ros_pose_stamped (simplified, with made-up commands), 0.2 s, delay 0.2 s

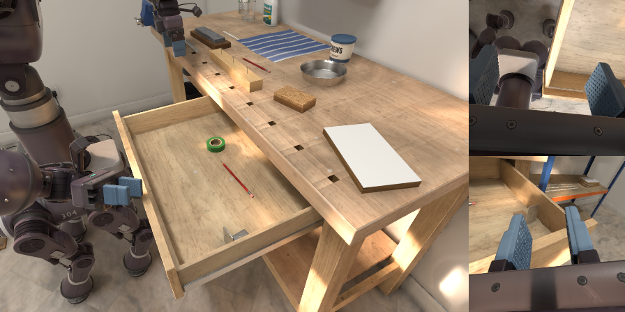R 243 -559 155, 79 -62 5, -57 -69 45, 38. L 509 -78 261, 0 0 -100, 0 -100 0, 94. Camera 264 -1020 587, 33 69 -65, 89 -45 -2
right_pose: {position: {x: 0.2434, y: -0.5588, z: 0.1550}, orientation: {x: 0.684, y: -0.070, z: 0.613, w: 0.389}}
right_gripper: {position: 0.0382}
left_pose: {position: {x: 0.5089, y: -0.0778, z: 0.2606}, orientation: {x: -1.000, y: -0.001, z: 0.000, w: 0.001}}
left_gripper: {position: 0.0940}

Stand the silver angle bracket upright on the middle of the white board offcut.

right_pose: {position: {x: 0.2706, y: -0.5758, z: 0.1624}, orientation: {x: 0.737, y: -0.186, z: 0.568, w: 0.317}}
left_pose: {position: {x: 0.5091, y: -0.0776, z: 0.2611}, orientation: {x: -1.000, y: -0.001, z: 0.000, w: 0.000}}
